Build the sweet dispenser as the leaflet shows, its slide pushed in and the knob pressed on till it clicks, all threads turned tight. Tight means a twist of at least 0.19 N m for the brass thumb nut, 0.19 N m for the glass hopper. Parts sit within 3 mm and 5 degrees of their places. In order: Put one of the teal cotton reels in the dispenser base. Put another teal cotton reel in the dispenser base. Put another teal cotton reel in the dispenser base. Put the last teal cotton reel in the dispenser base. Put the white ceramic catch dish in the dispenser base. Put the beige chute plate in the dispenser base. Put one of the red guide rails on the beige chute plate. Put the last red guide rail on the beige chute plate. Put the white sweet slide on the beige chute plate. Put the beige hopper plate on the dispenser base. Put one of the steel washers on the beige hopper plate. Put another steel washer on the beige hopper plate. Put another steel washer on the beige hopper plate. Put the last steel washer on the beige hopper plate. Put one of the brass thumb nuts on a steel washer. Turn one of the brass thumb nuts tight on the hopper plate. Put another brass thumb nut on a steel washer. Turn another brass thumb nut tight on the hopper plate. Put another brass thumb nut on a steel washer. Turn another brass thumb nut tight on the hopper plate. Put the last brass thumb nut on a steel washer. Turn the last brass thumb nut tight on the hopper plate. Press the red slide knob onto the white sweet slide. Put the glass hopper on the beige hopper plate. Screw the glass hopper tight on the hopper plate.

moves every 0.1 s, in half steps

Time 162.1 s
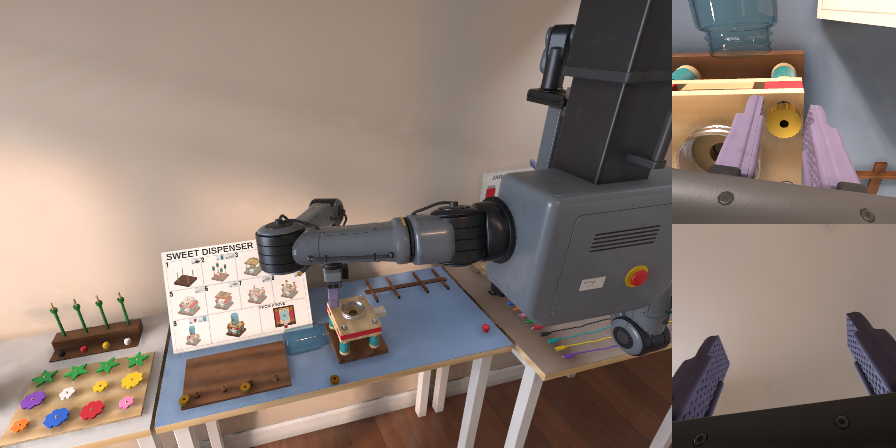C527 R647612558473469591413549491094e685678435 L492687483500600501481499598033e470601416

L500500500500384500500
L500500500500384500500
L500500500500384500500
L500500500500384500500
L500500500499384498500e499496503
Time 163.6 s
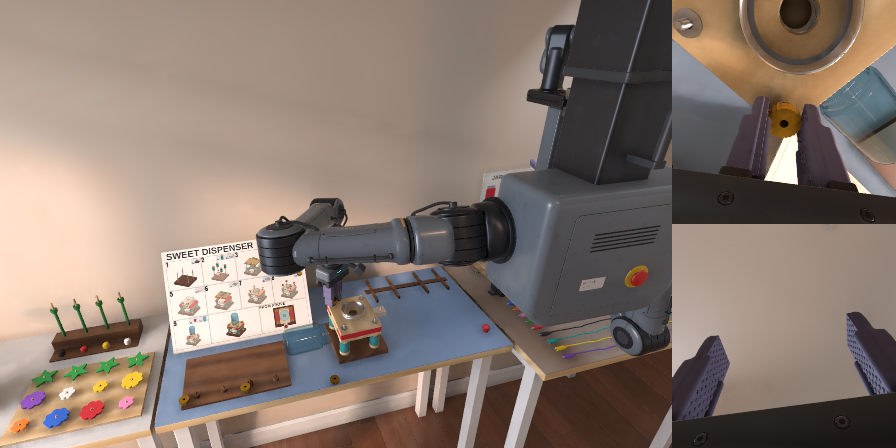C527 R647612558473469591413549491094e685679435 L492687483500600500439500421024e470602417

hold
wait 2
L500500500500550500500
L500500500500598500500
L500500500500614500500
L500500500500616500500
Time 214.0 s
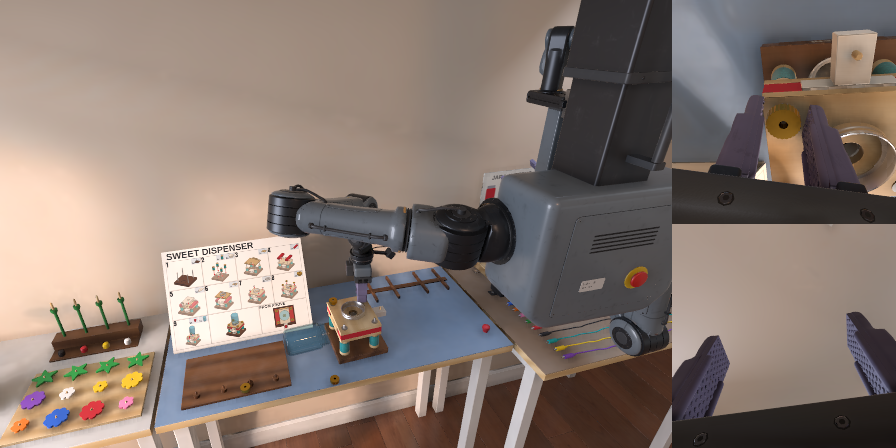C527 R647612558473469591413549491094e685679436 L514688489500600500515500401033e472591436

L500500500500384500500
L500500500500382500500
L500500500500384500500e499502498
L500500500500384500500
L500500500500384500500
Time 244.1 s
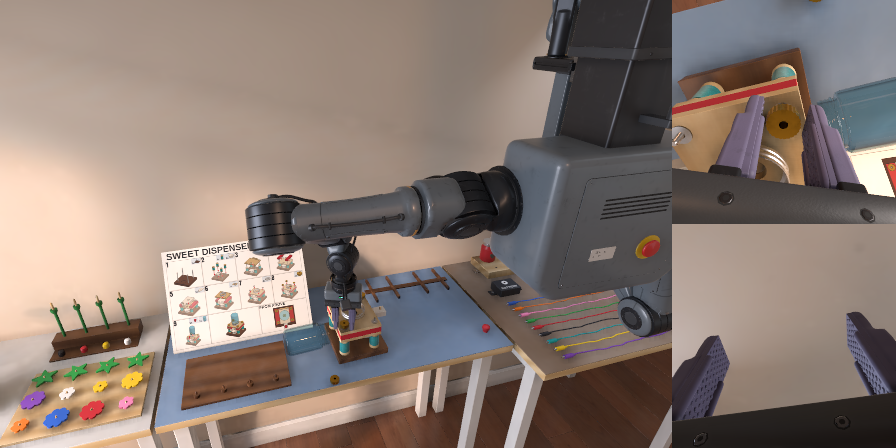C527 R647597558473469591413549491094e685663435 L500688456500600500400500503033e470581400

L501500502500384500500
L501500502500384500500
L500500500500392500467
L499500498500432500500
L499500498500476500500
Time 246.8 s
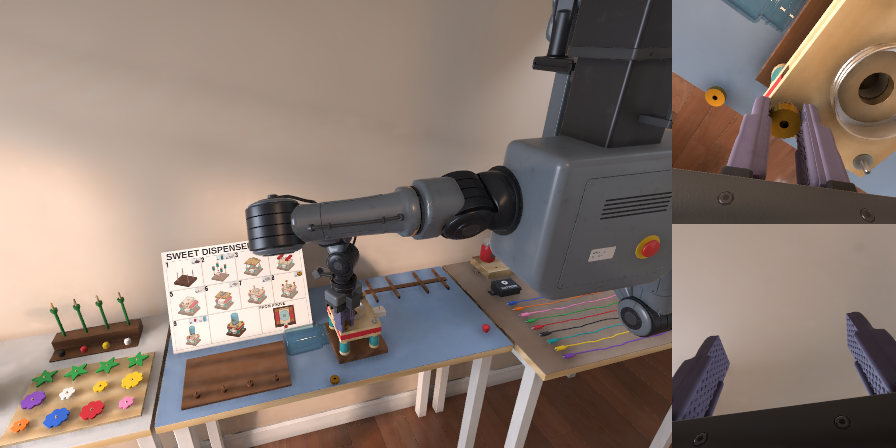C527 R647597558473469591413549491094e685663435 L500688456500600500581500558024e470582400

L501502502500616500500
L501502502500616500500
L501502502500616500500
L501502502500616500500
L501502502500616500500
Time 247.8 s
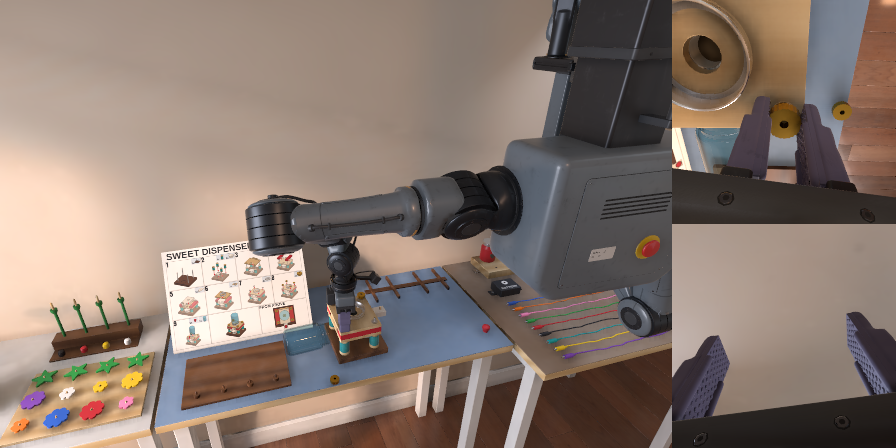C527 R647597558473469591413549491094e685663435 L500688456499600500501500400024e470582400

hold
hold
hold
hold
L500500500500492500500
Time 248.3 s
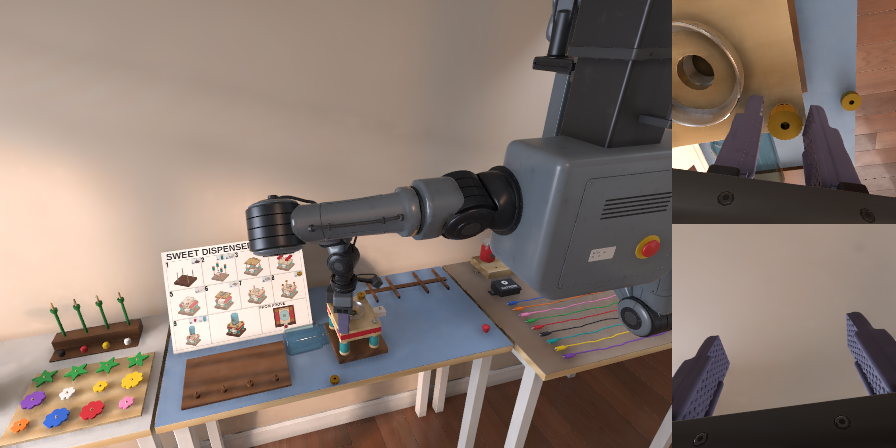C527 R647597558473469591413549491094e685663435 L500688456500600500492500400034e470582400

L500500500500452500500
L500500500500408500500
L500500500500388500500
L500500500500384500500
L500500500500384500500
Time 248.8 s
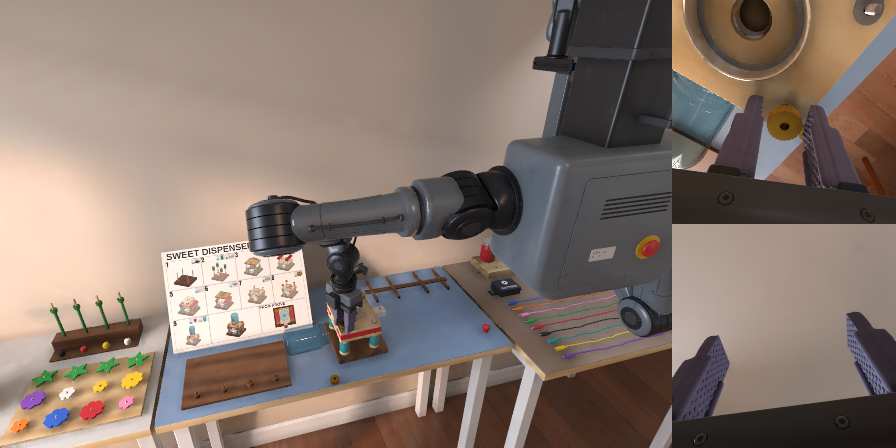C527 R647597558473469591413549491094e685663435 L500688456500600500573500432034e470582400

L500500500500384500500
L500500500500384500500
L502500499500384500500
L501500497500384500500
L499500498500384500500
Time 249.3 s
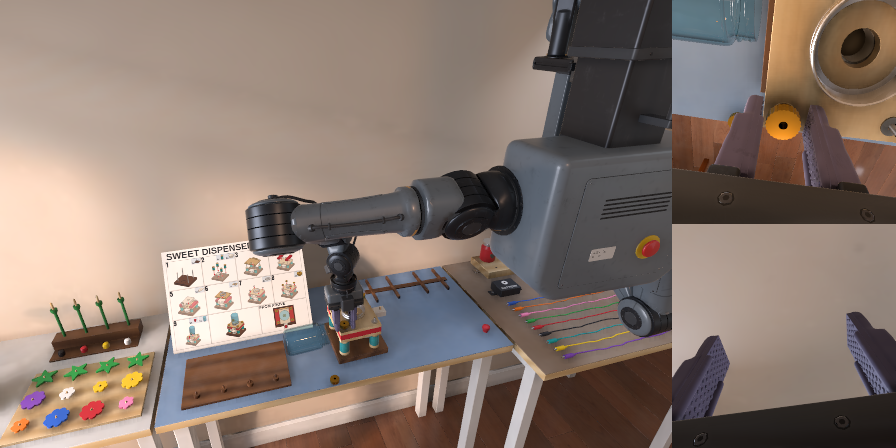C527 R647597558473469591413549491094e685663435 L500688456500600500594500535034e470582400

L498500501500384500500
L501500502500384500500
L501498502500384500500
L500498500500384500500
L500500500500384500500
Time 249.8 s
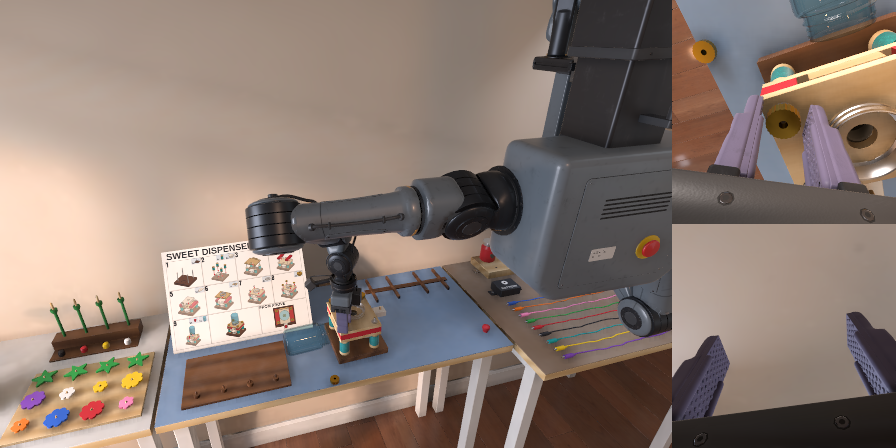C527 R647597558473469591413549491094e685663435 L500688456501600500511500599034e470581400

L500502500500384500500
L500500500500384500500
L500500500498384501500
L500500500498384501500
L500500500500384500500
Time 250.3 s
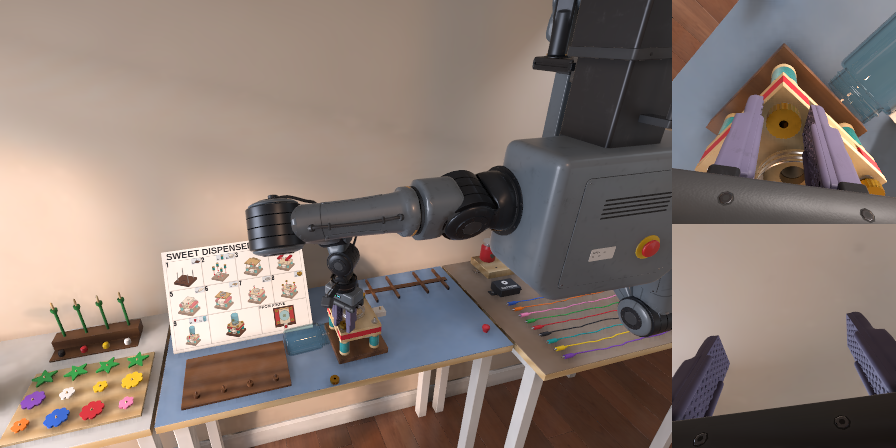C527 R647597558473469591413549491094e685663435 L500688456500600500416500555034e470582400

L499500498500384500500
L500500500500384500500
L501500502500384500500
L500500500500384500500
L500500500500384500500
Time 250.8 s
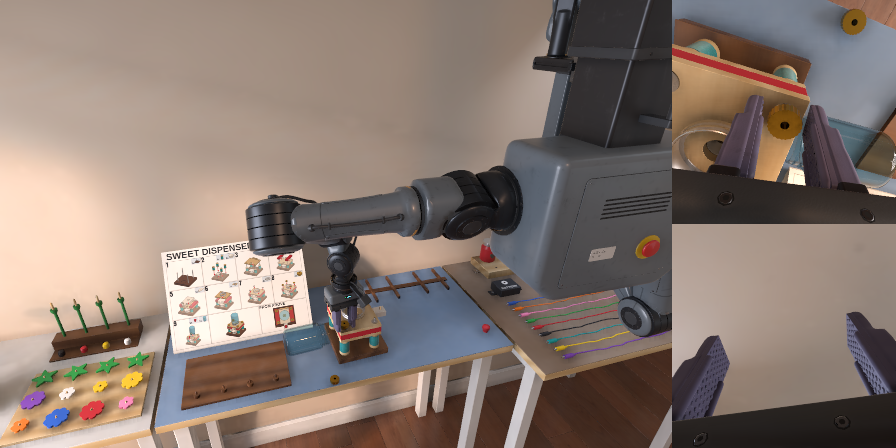C527 R647597558473469591413549491094e685663435 L500688456500600500414500450034e470582400

L500500500500392500466
L500500500500432500500
hold
hold
L500500500500500500500
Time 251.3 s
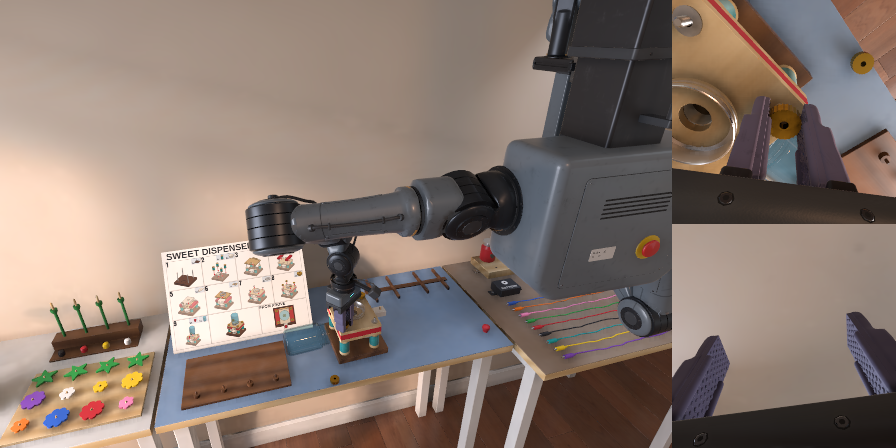C527 R647597558473469591413549491094e685663435 L500688456500600500441500419024e470582400

hold
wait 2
L500500500502550499500
L500500500502598499500
L500500500500614500500
L500500500500616500500
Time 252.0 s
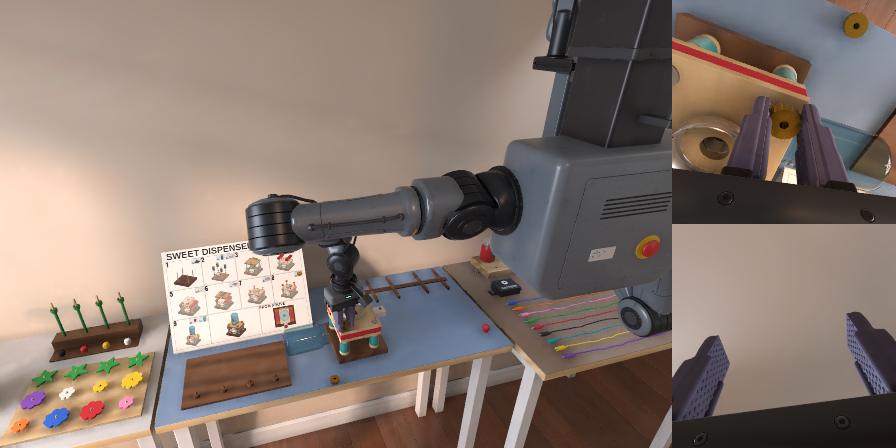C527 R647597558473469591413549491094e685663435 L500688456500600500406500465024e470581400

L500500500500616500500
L500500500500616500500
L500500500500616500500
L500500500500616500500
L500500500500616500500
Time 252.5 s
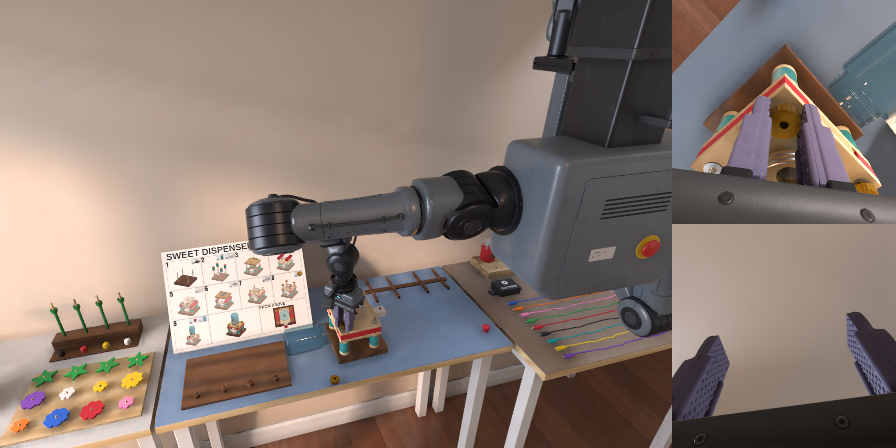C527 R647597558473469591413549491094e685663435 L500688456500600500426500568024e470581400

L500500500500618500500
L500500500500618500500
L500500500500616500500
L500500500500616500500
L500500500500616500500
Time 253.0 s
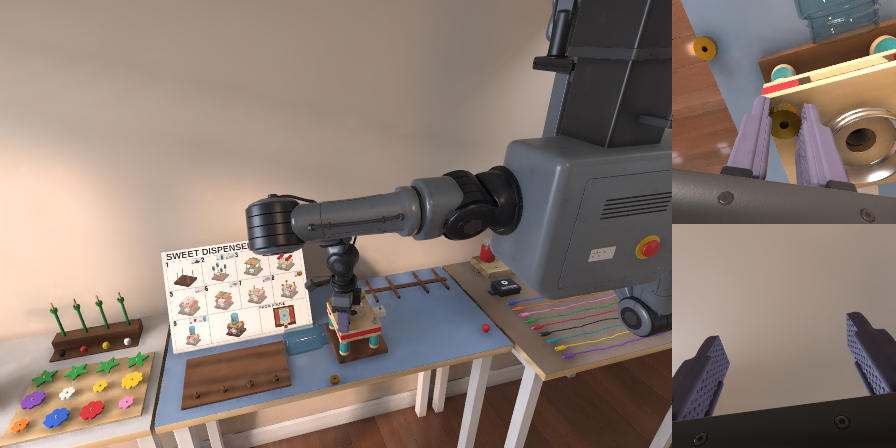C527 R647597558473469591413549491094e685663435 L500688456500600500528500596024e470581400

L500500500500616500500
L500500500500616500500
L500500500500616500500
L500500500500616500500
L500500500500616500500
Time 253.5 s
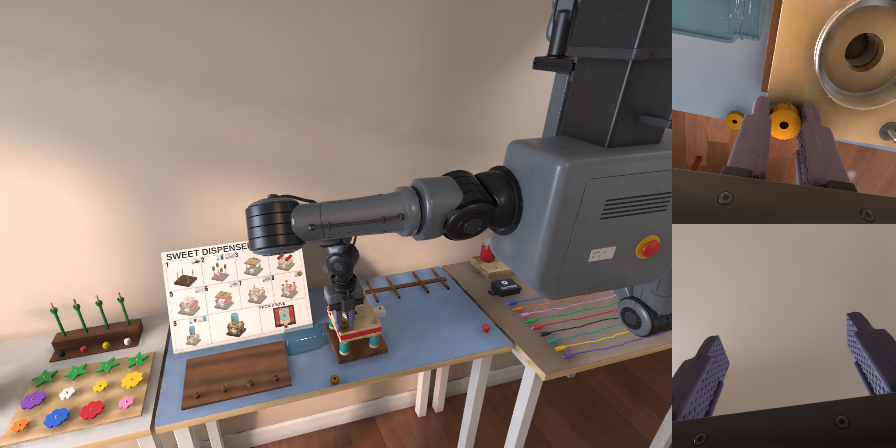C527 R647597558473469591413549491094e685663435 L500688456500600500598500519024e470581400

L501500502500618500500
L501500502500618500500
L501500502500616500500
L500500500500616500500
L500500500500616500500
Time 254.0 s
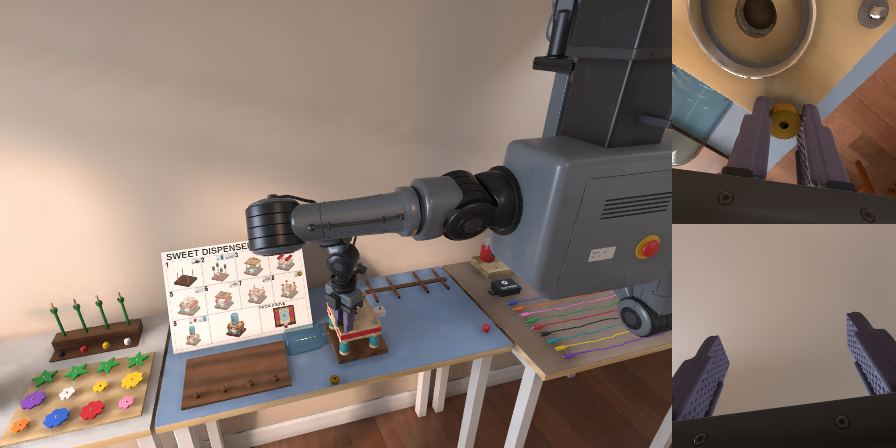C527 R647597558473469591413549491094e685663435 L500688456500600500560500420024e470581400

L501500502500616500500
L501500502500608500510
L501500502500568500500
hold
hold
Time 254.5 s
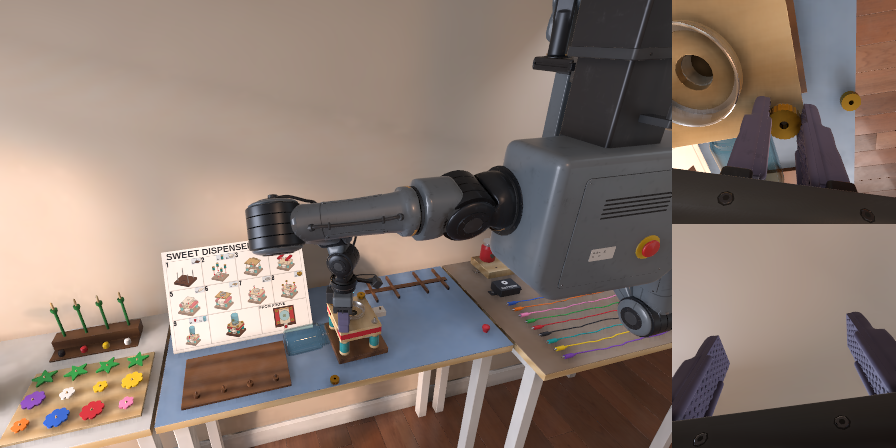C527 R647597558473469591413549491094e685663435 L500688456500600500491500400028e470582400

L500500500500500500500
hold
L499500498500492500500
L500500500500450500500
L500500500500406500500
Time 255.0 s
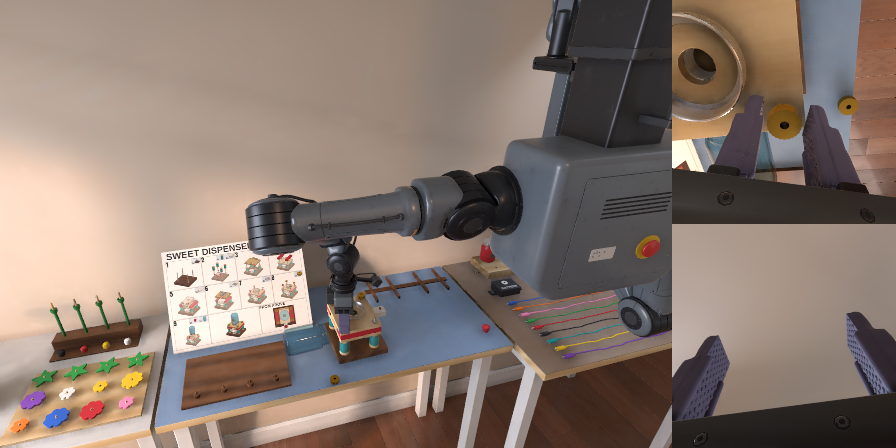C527 R647597558473469591413549491094e685663435 L500688456500600500507500400034e470581400

L500500500500388500500
L500500500500386500500
L500500500500384500500
L500500500500384500500
L500500500500384500500
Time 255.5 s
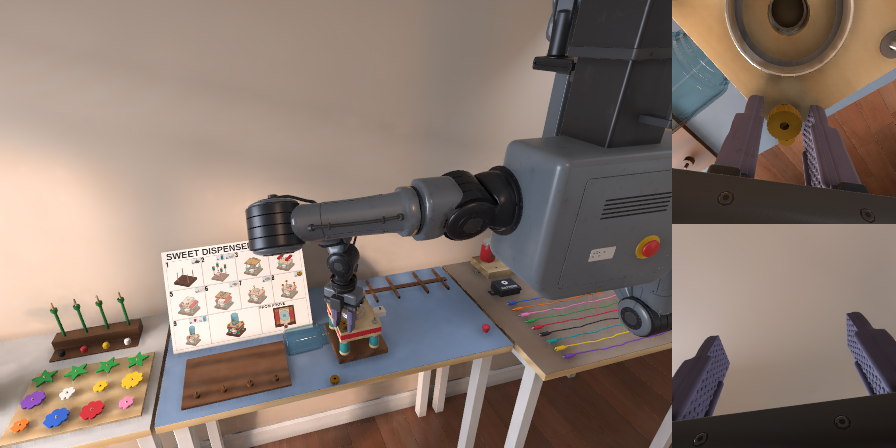C527 R647597558473469591413549491094e685663435 L500688456500600500591500459034e470582400

L500500500500384500500
L502500499500384500500
L500500500500384500500
L500500500500384500500
L500500500500384500500
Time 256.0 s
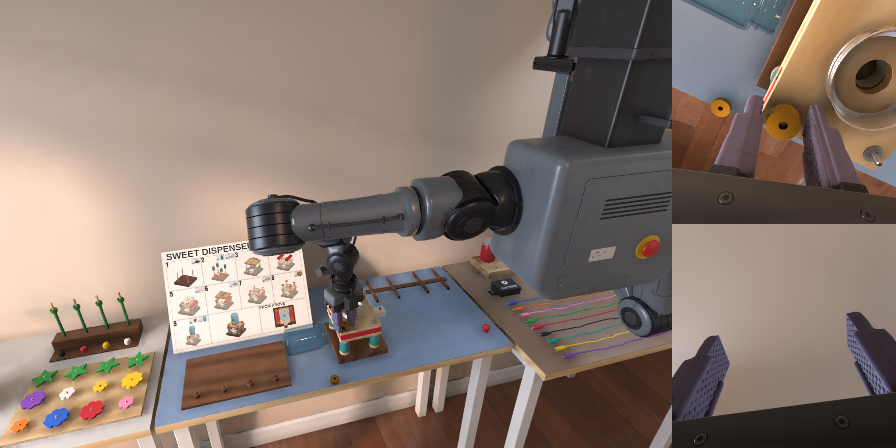C527 R647597558473469591413549491094e685663435 L500688456500600500577500563034e470582400

L500500500500384500500
L500500500500384500500
L500498500500384500500
L500498500500384500500
L500500500500384500500
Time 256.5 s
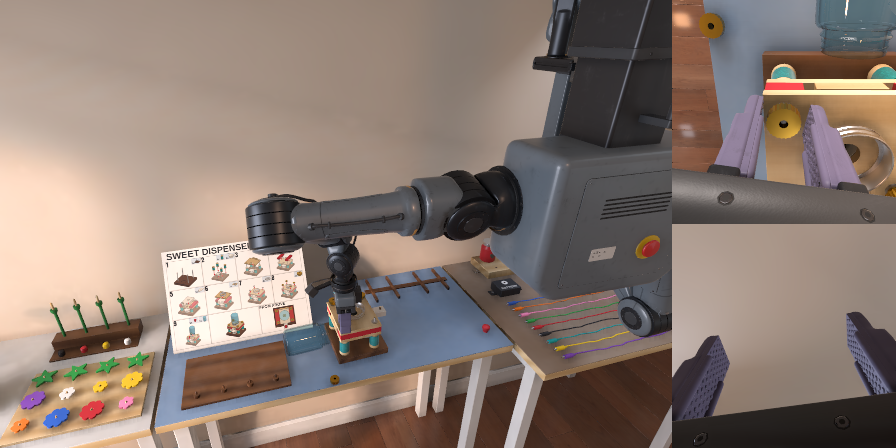C527 R647597558473469591413549491094e685663435 L500688456500600500478500598034e470581400

L500500500500384500500
L500500500500384500500
L500500500500384500500
L500500500500384500500
L500500500500384500500
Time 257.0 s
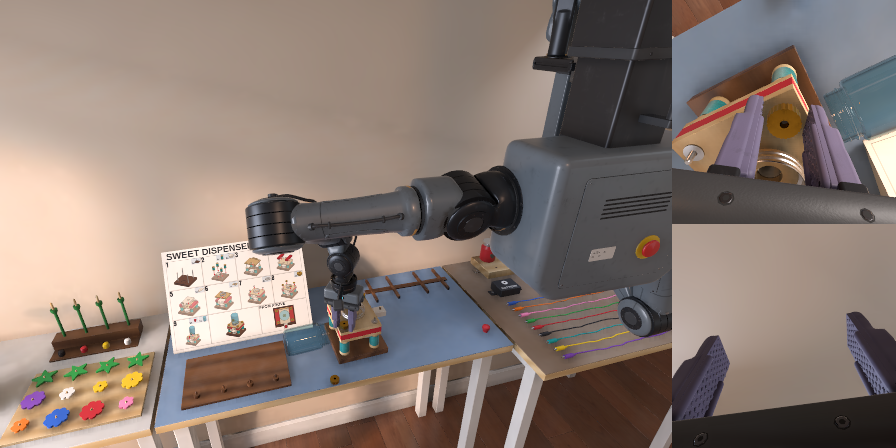C527 R647597558473469591413549491094e685663435 L500688456500600500403500525034e470581400

L500500500500384500500
L500500500500384500500
L500500500500384500500
L500500500500392500466
L500500500500432500500
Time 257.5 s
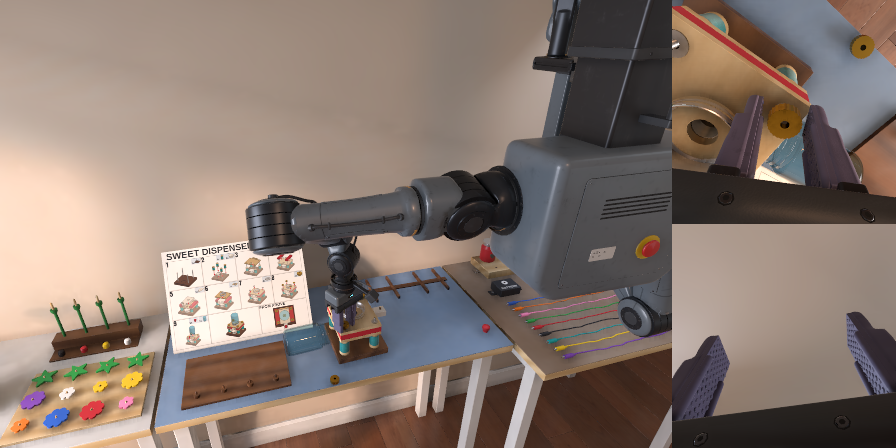C527 R647597558473469591413549491094e685663435 L500688456499600500433500426034e470582400

hold
hold
L500500500502500499500
hold
hold
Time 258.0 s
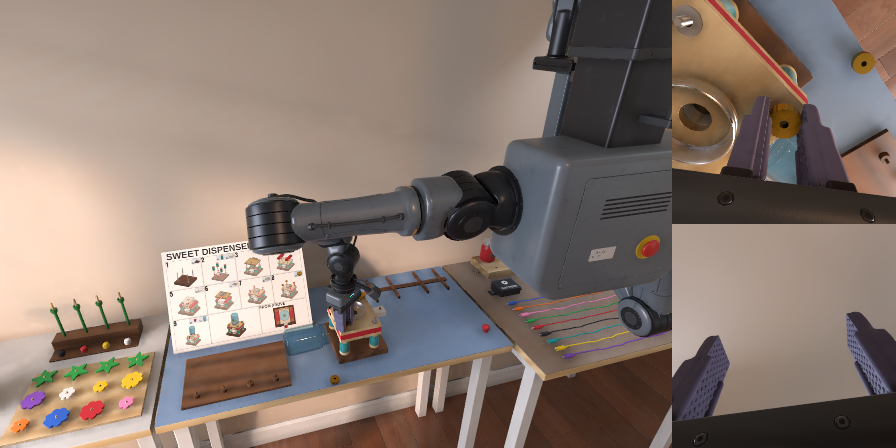C527 R647597558473469591413549491094e685663435 L500688456500600500441500419024e470581400

hold
L500500500500550500500
L500500500500598500500
L500500500500614500500
L500500500500616500500
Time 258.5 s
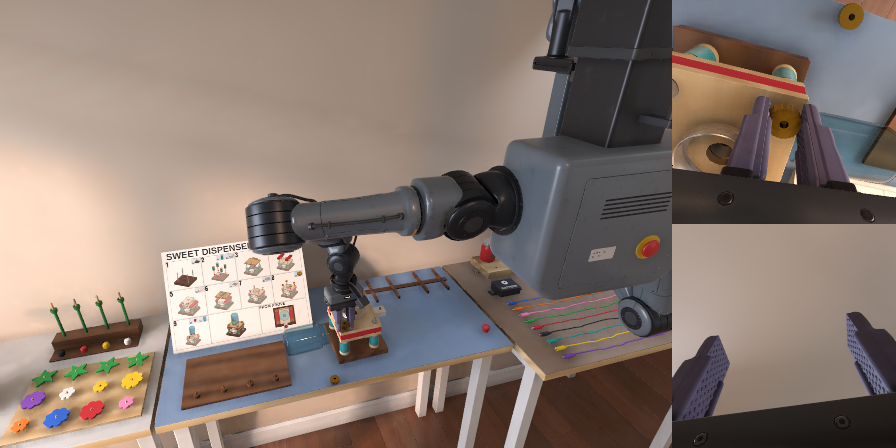C527 R647597558473469591413549491094e685663435 L500688456500600500403500476024e470581400

L500502500500616500500
L500502500500616500500
L500502500500616500500
L500502500500616500500
L500502500500616500500
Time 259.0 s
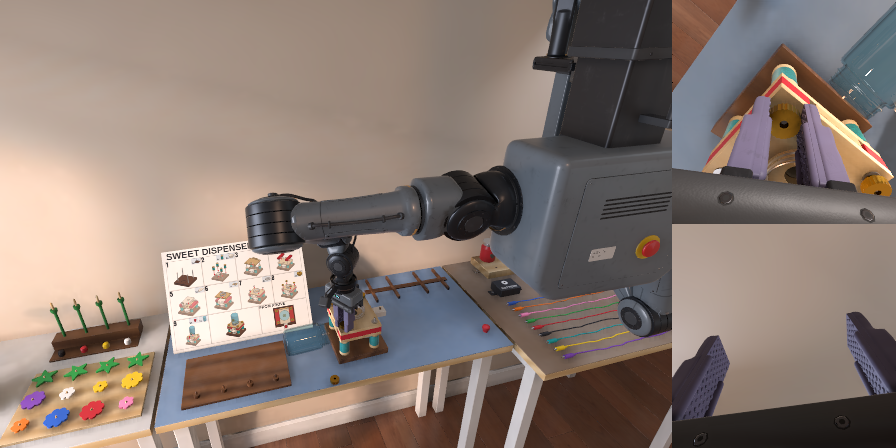C527 R647597558473469591413549491094e685663435 L500688456500600500435500576024e470581400

L500502500500616500500
L500502500500616500500
L500502500500616500500
L500502500500616500500
L500502500500616500500
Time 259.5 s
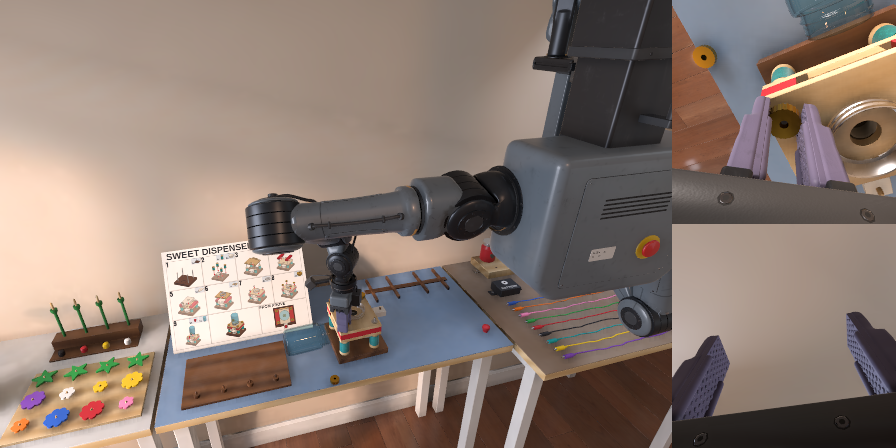C527 R647597558473469591413549491094e685663435 L500688456501600500538500592024e470581400

L500502500501616502500
L500502500501616502500
L500502500500618500500
L500502500500616500500
L500502500500616500500
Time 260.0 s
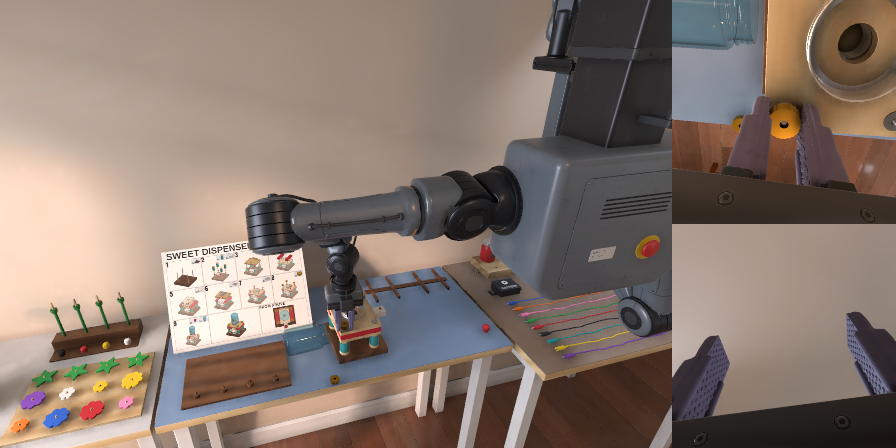C527 R647597558473469591413549491094e685663435 L500688456500600500600500507024e470581400

L501502502500616500500
L501502502500616500500
L501502502500616500500
L501502502500616500500
L500502500500616500500
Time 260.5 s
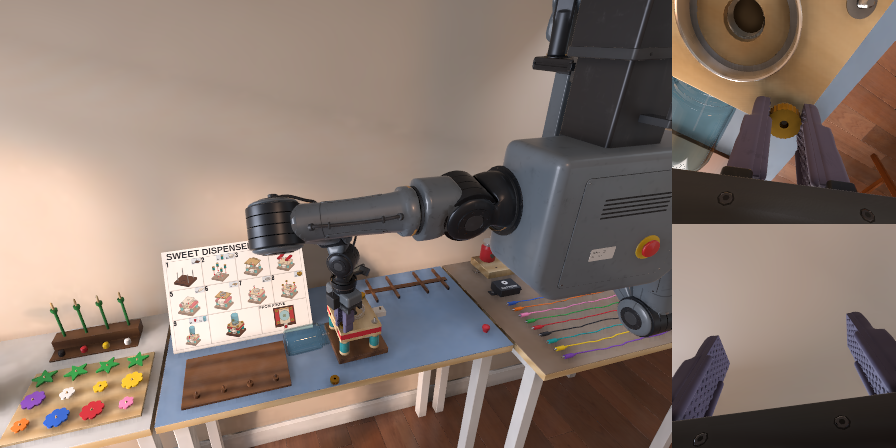C527 R647597558473469591413549491094e685663435 L500688456500600500552500414024e470581400

L500502500500616500500
L501502502500610500510
L501502502500568500500
L500502500500524500500
L500502500500506500500
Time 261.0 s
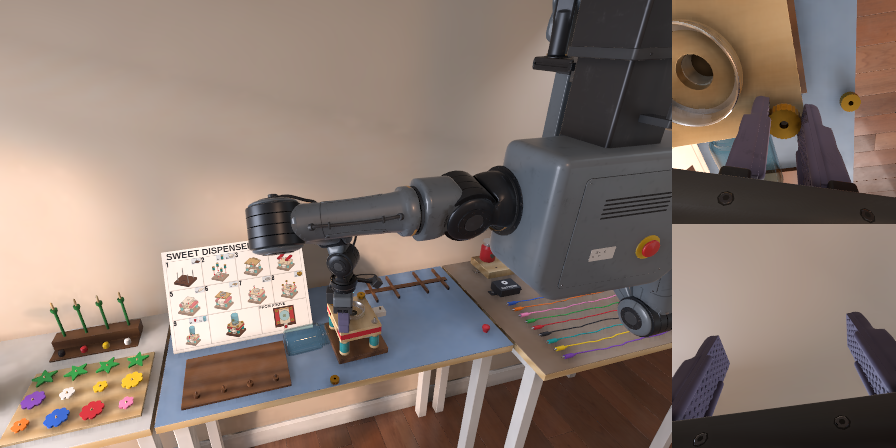C527 R647597558473469591413549491094e685663435 L500688456500600500491500400032e470581400

hold
hold
L500500500500494500500
L500500500500458500500
L500500500500422500500
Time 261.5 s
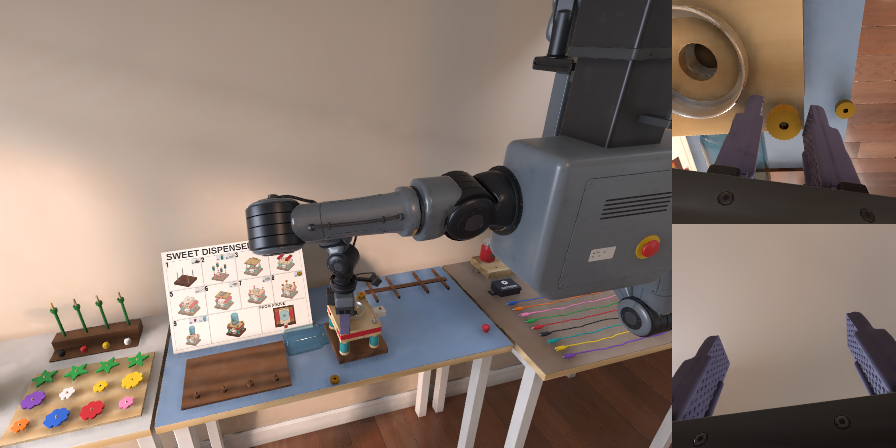C527 R647597558473469591413549491094e685663435 L500688456500600500512500401034e470582400

L500500500500406500500
L500500500500408500466
L500500500500442500500
hold
hold
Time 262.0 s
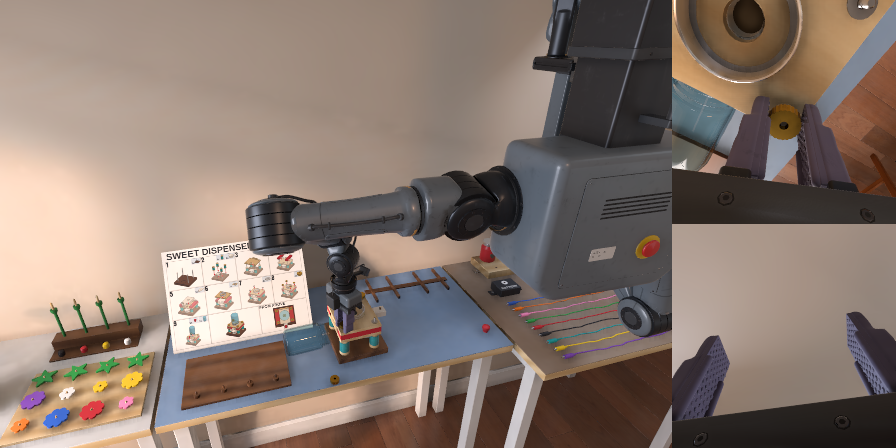C527 R647597558473469591413549491094e685663435 L500688456500600500561500421024e470582400

hold
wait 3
L500500500500526500500
L500500500500554500500
L500500500500564500500
L500500500500560500500
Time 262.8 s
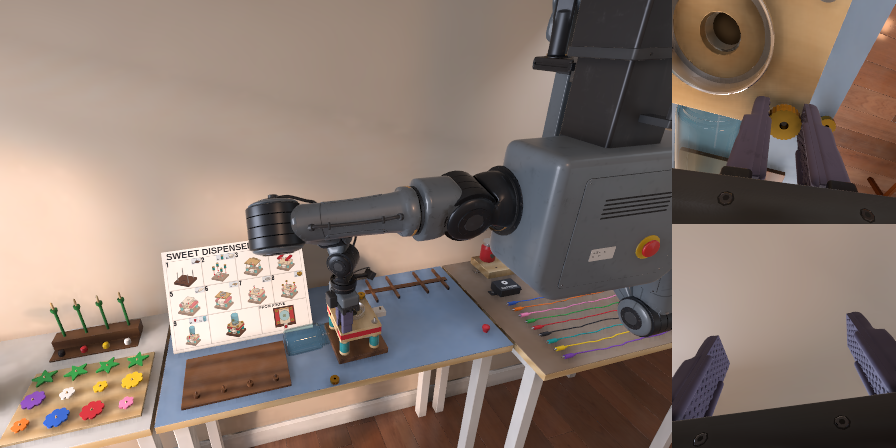C527 R647597558473469591413549491094e685663435 L500688456500600500534500406024e470582400

L500500500500538500500
L500500500500516500500
hold
hold
L500500500500520500500
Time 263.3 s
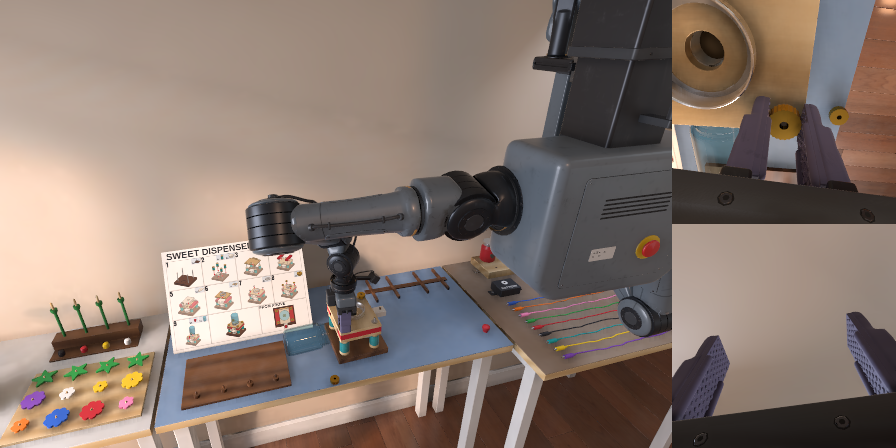C527 R647597558473469591413549491094e685663435 L500688456500600500517500401024e470582400

L500500500500536500513
L500500500500528500500
hold
hold
hold
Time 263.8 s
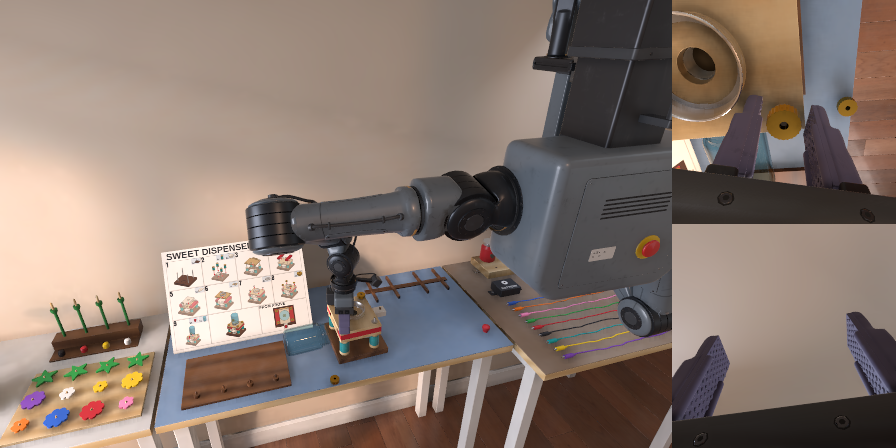C527 R647597558473469591413549491094e685663435 L500688456500600500500500400037e470581400

hold
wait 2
L500472500
L499448498500496500500
L495446487500472500500
L492460472500444500500e508436480
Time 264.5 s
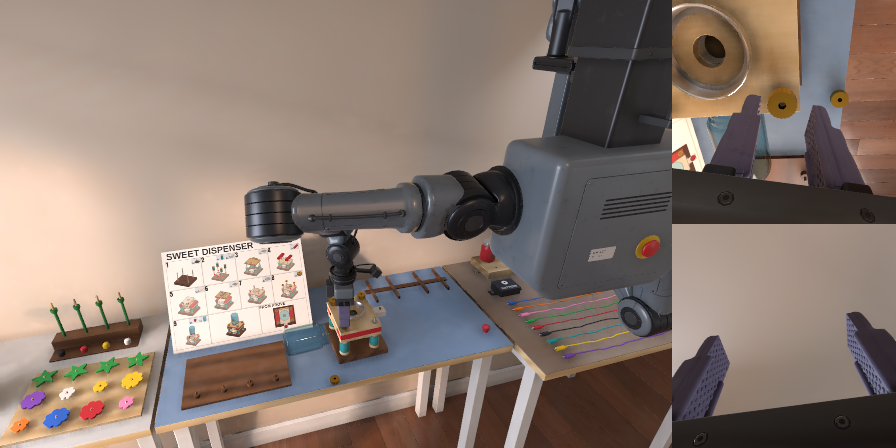C527 R647597558473469591413549491094e685663435 L500680455500600500509500400037e471573399

L487496459500422500500e509448479
L485530454500406500500
L484546449500400500500
L484548449500398500500
L483546450502400499500
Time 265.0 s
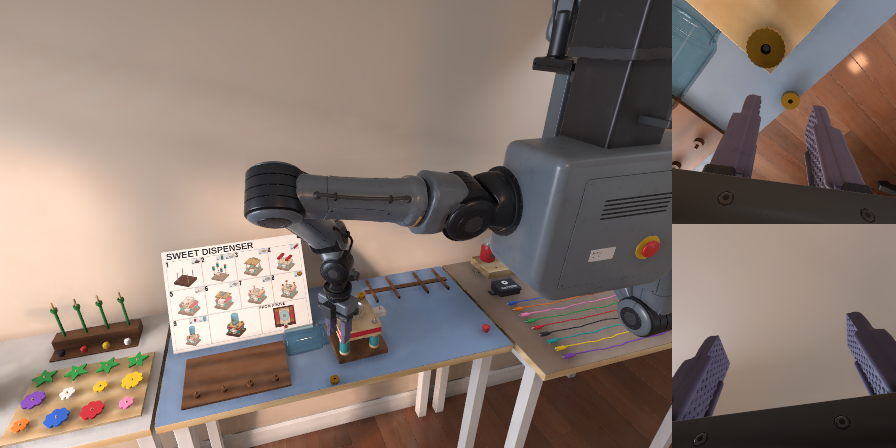C527 R647597558473469591413549490094e685663435 L496687443500600499582500442037e472565395

L485546454502406499500
L487556464500426500500
L493564474500450500500
L497562486500474500500
L498552496
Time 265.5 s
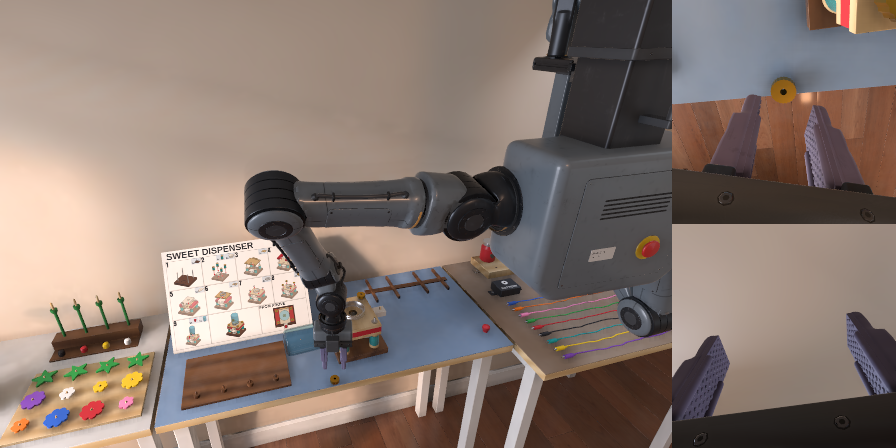C527 R647597558473470591413549491094e685663435 L493702434500600500600500499037e471571396

L500528500500498500500
L500508500
hold
hold
L501520502
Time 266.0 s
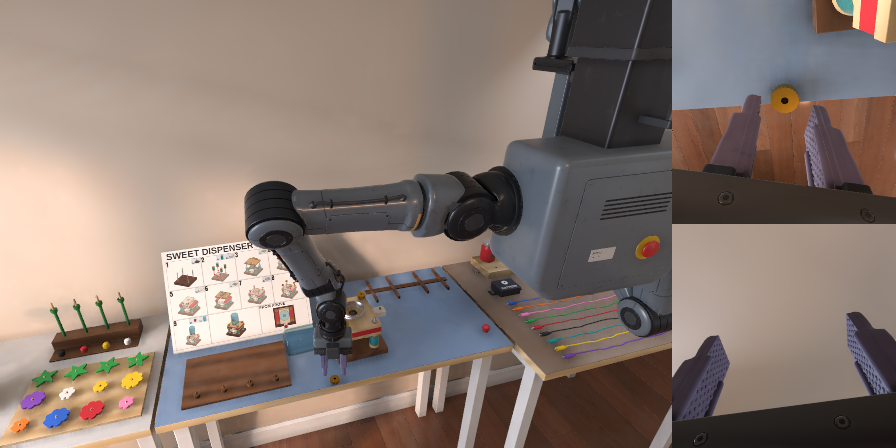C527 R647597558473469591413549491094e685663435 L493706434500600500600500500037e471574396

L501536502501502502500
L501532502
L500520500
L499514498
L499514498
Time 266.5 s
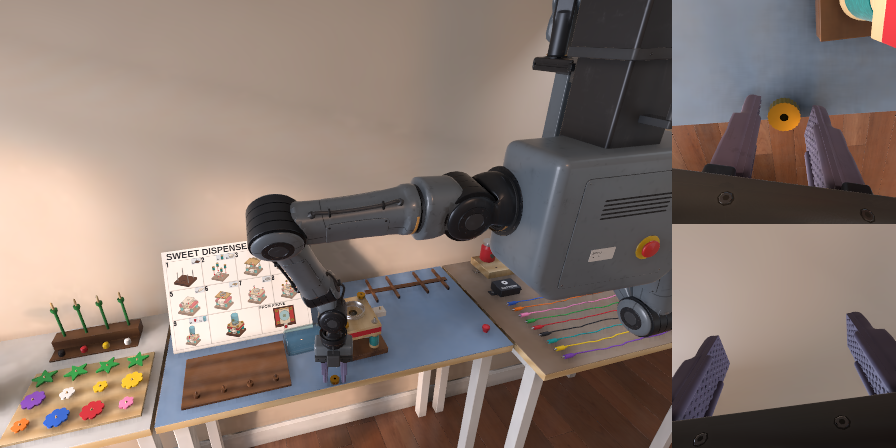C527 R647597558473469591413549491094e685663435 L493713434500600500600500499037e471581397

L500512500
L500510500
hold
hold
L500500500500500500477
hold
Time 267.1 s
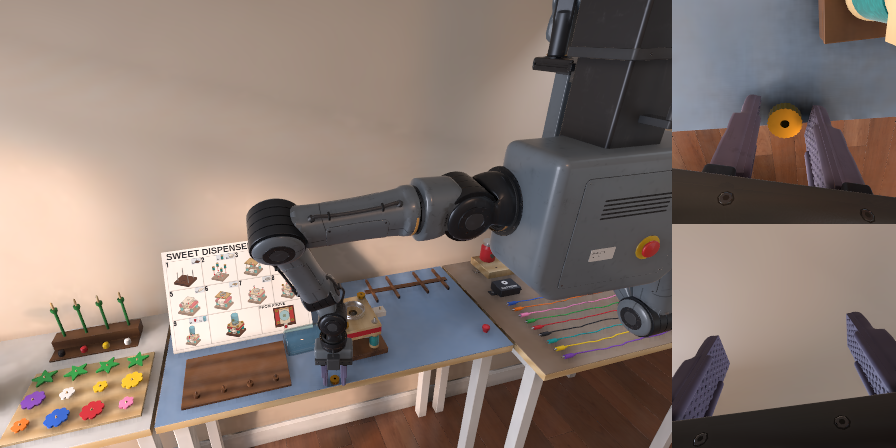C527 R647597558473469591413549491094e685663435 L493715434500600500600500499037e471583397

hold
hold
hold
hold
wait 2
L500476500
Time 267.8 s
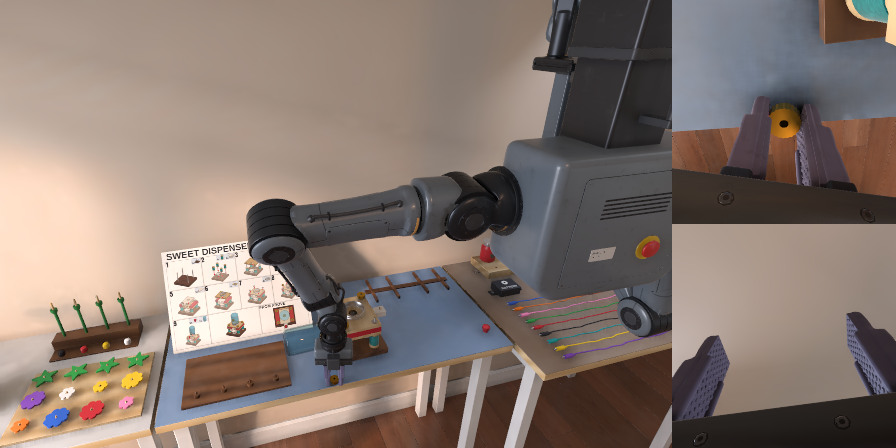C527 R647597558473469591413549491094e685663435 L493715434500600500600500499024e471583397

L501450502500498500500
L503428505500496500500
L511418512500490500500
L528424528500476500500
L546434544499460498500
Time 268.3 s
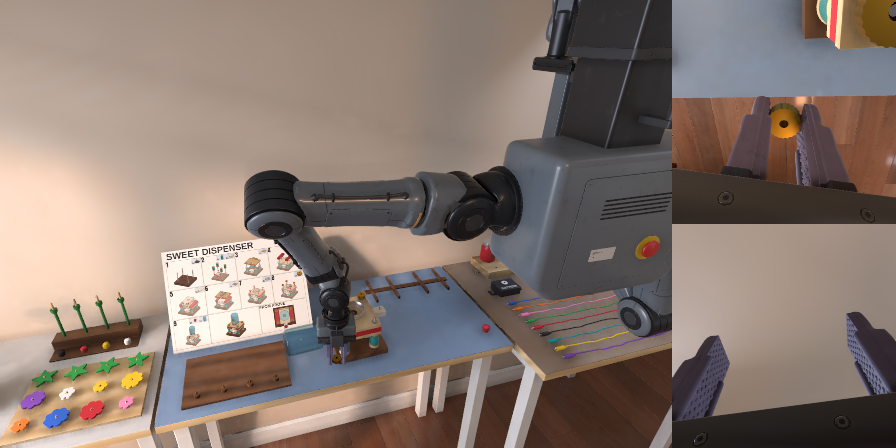C527 R647597558473469591413549491094e685663435 L496697437499600500600501509024e472569396

L561438560499448498500
L572440571497440499500
L576440575498436501500
L572444572498438501500
L551462552500454500500
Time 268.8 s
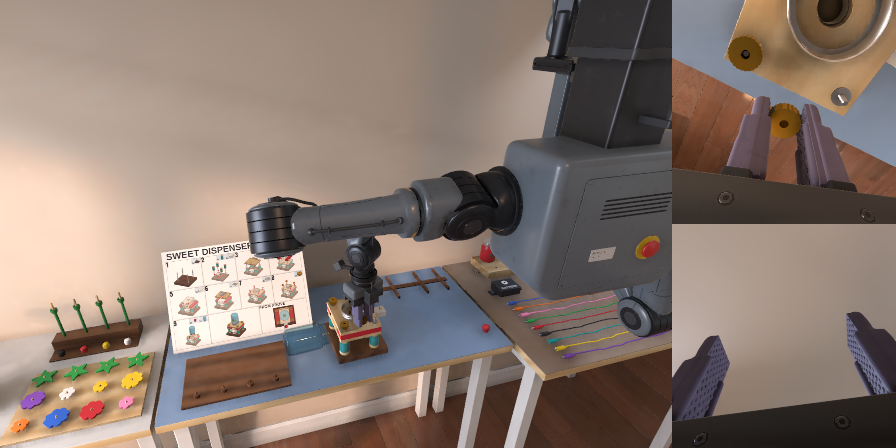C527 R647597558473469591413549491094e684663435 L515680455500600500580500560024e470587403

L529480534500472500500e505550543
L524490524500480500500e502522542
L523490522500482500500e499500546
L517504516500486500500e501500536
L507524510500492500500e504512520
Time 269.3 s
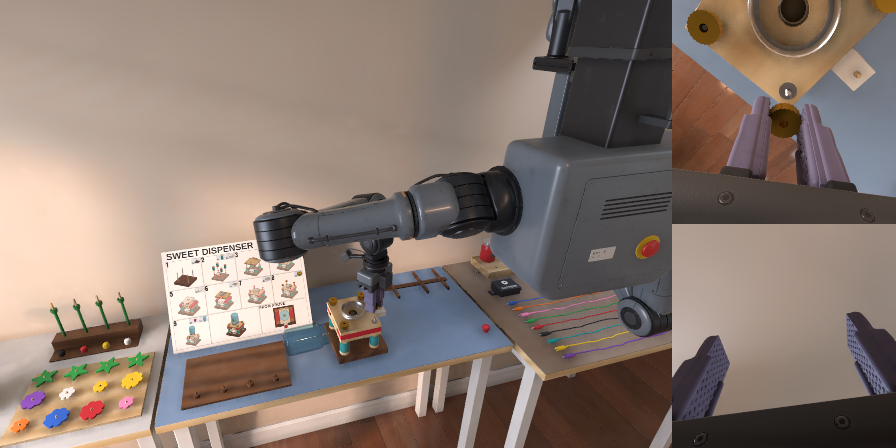C527 R647597558473469591413549491094e685663435 L521677462500600500566500575024e470593414

L504528503500496500500e503510510
L501514502500498500500
hold
hold
L500502500
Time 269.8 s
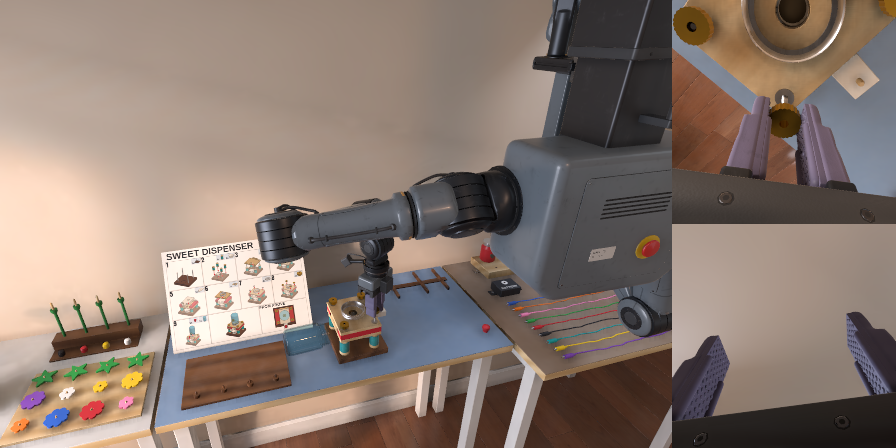C527 R647597558473469591413549491094e685663435 L522681463500600499565501576024e471594415

L501512502
L501522502
L501522502
L500518500
hold
